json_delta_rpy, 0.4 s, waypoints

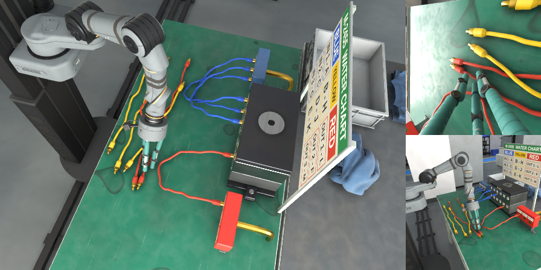R 468 -254 21, -4 -53 -85, -83 49 -27, 24. Base. Camera 717 -647 1081, -6 48 -88, 97 23 6

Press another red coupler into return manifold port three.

{"arm": {"position": {"x": 0.1, "y": 0.1, "z": -2.0}, "rotation": {"roll": 0.5, "pitch": -0.1, "yaw": 0.0}, "grip": 0.00}}
